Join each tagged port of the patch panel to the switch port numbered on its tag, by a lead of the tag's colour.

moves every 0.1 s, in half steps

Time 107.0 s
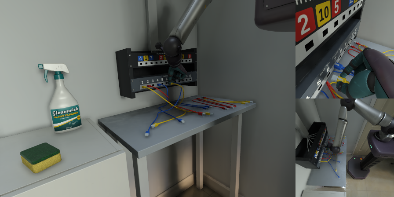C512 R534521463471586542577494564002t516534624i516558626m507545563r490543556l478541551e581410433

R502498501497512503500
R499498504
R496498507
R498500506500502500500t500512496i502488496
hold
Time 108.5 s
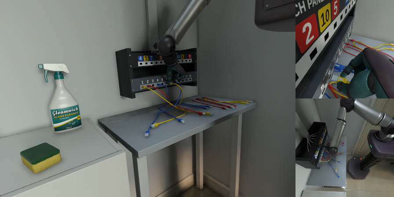C512 R533521464474586544584498554002t515535624i516558626m507545563r490543556l478541551e580412433

hold
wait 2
R500498500
R499500502
R497500503
R499500504
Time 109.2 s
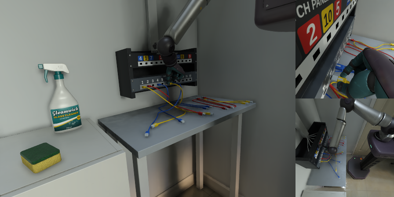C512 R532521465474586544584498554002t515535624i516558626m507545563r490543556l478541551e580412433

R498498506
R498498506
hold
R500498503t503513496i502487496
Rt504515495i503484494
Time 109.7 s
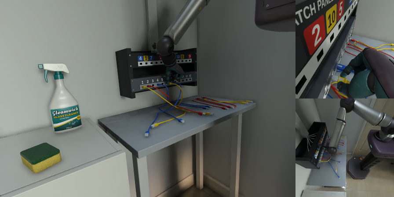C512 R532521466474586544584498554002t514535624i516558626m507545563r490543556l478541551e580412433

Rt503513496i502487495
Rt502511497i502488496
Rt502512496
R502498501t502513496i502487496
R499498504t502514495i502486495
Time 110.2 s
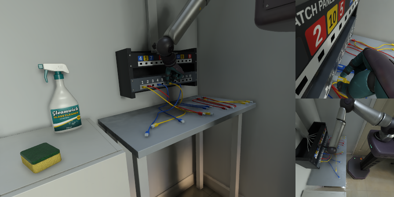C512 R532521466474586544584498554002t515535624i516558626m507545563r490543556l478541551e580412433

R496498507
R494498510t503515495i503484494
R494498510t502507498i501492498
Rt501500500i500499500
R499498504t501497500i500502500
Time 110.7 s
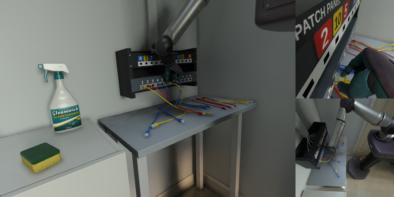C512 R531521467474586544584498554002t514535624i515559626m507545563r490543556l478541551e580413433

R501500498t501495500i500504499
R505500494t501496500
hold
R505498494503502503500t500500501i499502500m500498503r500498502l500499502
R507502492508504507500t500501500i499502500
